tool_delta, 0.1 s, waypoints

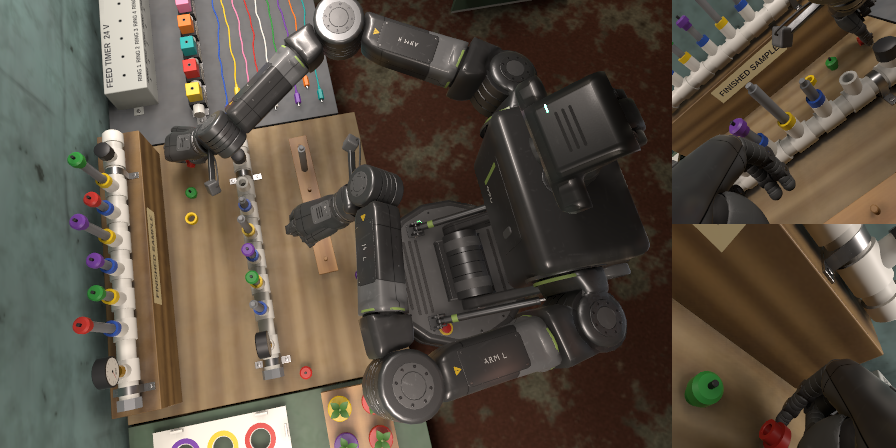R -335 966 434, -8 97 22, -100 -8 1, 10, tips 16 30 124, 16 65 125, 6 45 63, -10 43 56, -22 41 51. L -39 879 250, 0 100 0, 98 0 19, 40, tips 15 -19 124, 24 -74 125, 6 -75 126, -10 -40 66, -21 -39 59. Base. Camera 991, 0 96 28, 100 0 0

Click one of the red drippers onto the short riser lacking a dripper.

R501500507500500500490t500511497i501489496m500500500r500500500l500500500 L500501500500500499501t500500500i500500500m500500500r500500500l500500501 B500500500
